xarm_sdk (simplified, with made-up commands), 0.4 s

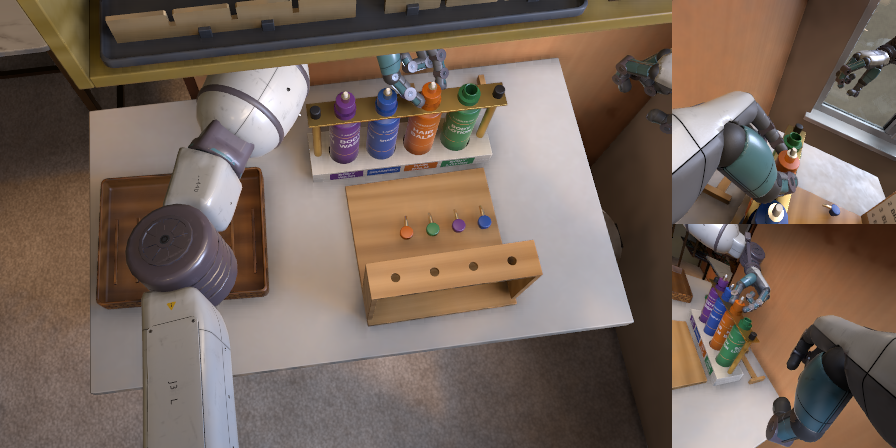R 737 -471 269, 23 21 -95, 70 64 31, 28, tips 24 24 133, 25 91 135, 9 54 93. L 834 -153 220, -64 -45 -63, -55 83 -4, 15, tips 21 -33 153, 23 -82 154, 9 -56 79. Base. Camera 263 77 1195, 33 -4 -94, -13 -99 0
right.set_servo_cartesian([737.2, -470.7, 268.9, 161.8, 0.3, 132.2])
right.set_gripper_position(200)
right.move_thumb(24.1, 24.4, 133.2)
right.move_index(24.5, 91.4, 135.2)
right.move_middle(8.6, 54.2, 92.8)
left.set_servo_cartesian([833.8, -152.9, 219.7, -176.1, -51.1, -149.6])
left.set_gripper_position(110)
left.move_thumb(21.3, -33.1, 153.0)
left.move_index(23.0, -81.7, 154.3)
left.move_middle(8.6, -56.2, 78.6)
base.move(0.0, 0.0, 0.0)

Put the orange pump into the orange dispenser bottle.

right.set_servo_cartesian([736.8, -470.7, 269.1, 161.8, 0.3, 132.2])
right.set_gripper_position(199)
right.move_thumb(24.1, 24.5, 133.2)
right.move_index(24.5, 91.6, 134.8)
right.move_middle(8.6, 54.2, 93.0)
left.set_servo_cartesian([833.8, -152.9, 217.7, -176.1, -51.1, -149.6])
left.set_gripper_position(94)
left.move_thumb(21.6, -32.6, 152.9)
left.move_index(23.0, -81.5, 153.3)
left.move_middle(8.6, -56.3, 78.7)
base.move(0.1, 0.0, 0.0)
